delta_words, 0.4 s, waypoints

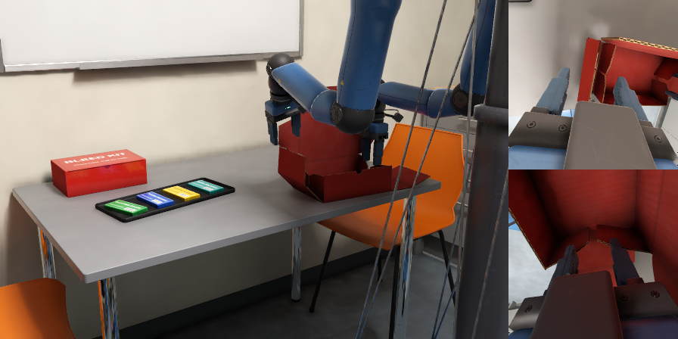R 376 446 1706, 1 100 0, -45 0 90, 49. L 89 340 1581, 8 93 36, 87 -25 44, 66. Base. Camera 1265, 0 27 96, 100 0 0

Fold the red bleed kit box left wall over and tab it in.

R left 1 down 11 away 2 tipaway 0 L left 44 down 67 near 20 tipaway 7 tipright 11 B500500500
